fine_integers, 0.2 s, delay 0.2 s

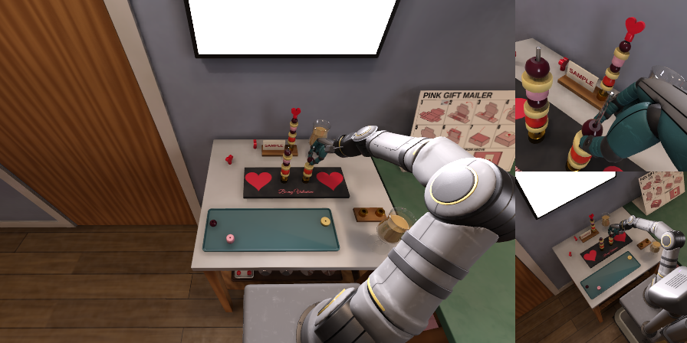R 550 -31 132, -5 42 -91, 99 12 0, 9, tips 14 24 104, 13 55 105, 6 37 54. Base. Head -1 50. Camera 17 157 697, 65 -1 -76, -1 -100 0
55011,-3067,13198,-18436,-20877,-4145,927,1396,2408,10431,1302,5490,10481,569,3700,5424,0,0,0,-124,8653

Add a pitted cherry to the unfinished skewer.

54994,-3055,11693,-18462,-20883,-4145,1099,1394,2304,10433,1310,5593,10483,566,3702,5415,-7,-12,-6,-127,8653
